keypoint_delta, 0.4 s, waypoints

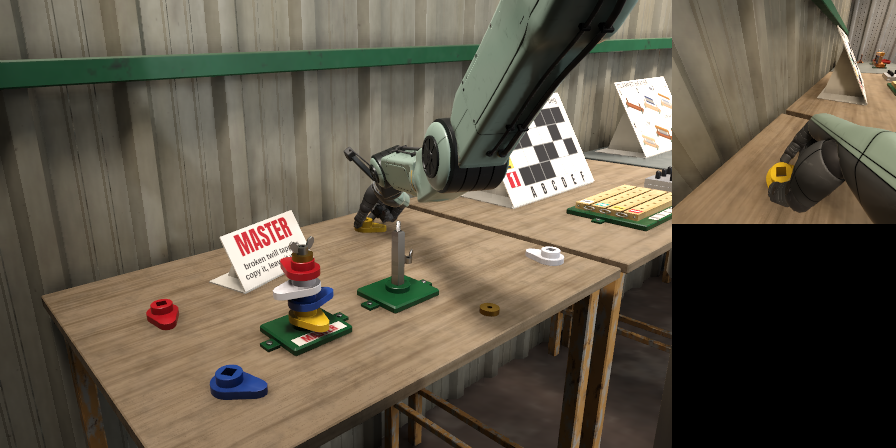R 62 399 1265, -46 80 39, 62 -2 78, 18, tips 20 30 149, 20 83 150, 8 52 89, -13 49 80. Base. Camera 427, -1 31 95, 100 3 0

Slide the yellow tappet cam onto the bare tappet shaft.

R500501500511499513489500487t501517496i503480495m500500496r500500497 B500500500
